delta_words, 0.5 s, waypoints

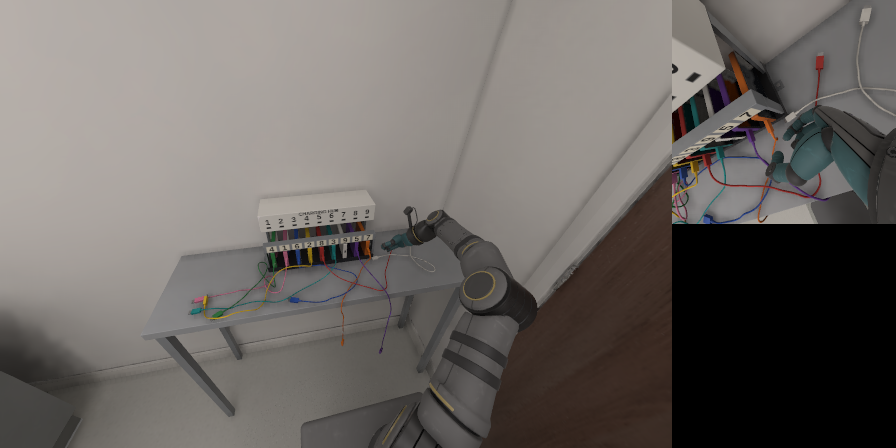R 159 537 591, -92 38 -12, 24 76 60, 11, tips 14 23 90, 14 56 91, 6 36 62. Base. Camera 1504, 0 59 81, 100 0 0

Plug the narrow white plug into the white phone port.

R right 39 down 24 away 5 tipaway 27 ccw 27 tipright 13 open 1t500499500i500501500m500500500 B500500500
